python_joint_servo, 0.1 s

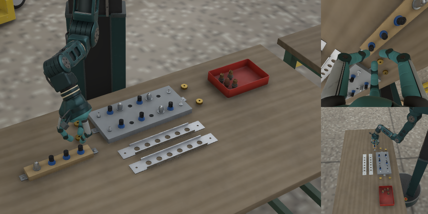R joints 16 15 90 34 -83 124, 499 -55 80, 0 1 -100, -74 -68 0, 26, tips 0 -21 153, 19 11 152, -18 11 152. Torso joints 813. Base. Camera 1784 60 1229, -77 9 -63, 8 100 4
arm.servo_j([0.277, 0.258, 1.578, 0.590, -1.449, 2.170])
arm.gripper.move(0.026)
arm.move_thumb(0.000, -0.021, 0.153)
arm.move_index(0.019, 0.011, 0.152)
arm.move_middle(-0.018, 0.011, 0.152)
torso.move(0.813)
base.move(0.000, 0.000, 0.000)

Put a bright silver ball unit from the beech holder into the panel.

arm.servo_j([0.351, 0.362, 1.423, 0.576, -1.381, 2.170])
arm.move_thumb(0.000, -0.021, 0.152)
arm.move_index(0.018, 0.011, 0.152)
arm.move_middle(-0.018, 0.011, 0.153)
